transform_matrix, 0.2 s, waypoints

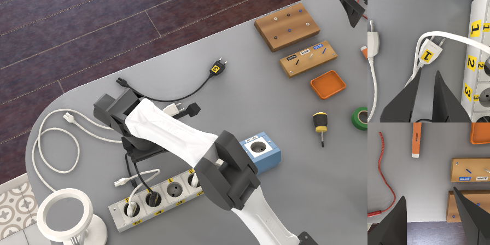R 397 -293 122, 1 3 -100, 4 100 3, 75. L 456 324 53, -10 -24 -97, -91 41 0, 24. Camera 142 584 1082, 30 -28 -91, -63 -77 3
right matrix: -0.999 0.043 0.012 0.397 0.043 0.999 0.029 -0.293 -0.010 0.029 -1.000 0.122; gripper: 0.075
left matrix: -0.392 -0.914 -0.104 0.456 -0.882 0.406 -0.240 0.324 0.262 -0.002 -0.965 0.053; gripper: 0.024

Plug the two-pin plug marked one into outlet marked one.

right matrix: -0.999 0.042 0.012 0.397 0.043 0.999 0.029 -0.293 -0.010 0.029 -1.000 0.122
left matrix: -0.290 -0.950 -0.120 0.453 -0.896 0.313 -0.314 0.303 0.335 0.017 -0.942 0.032
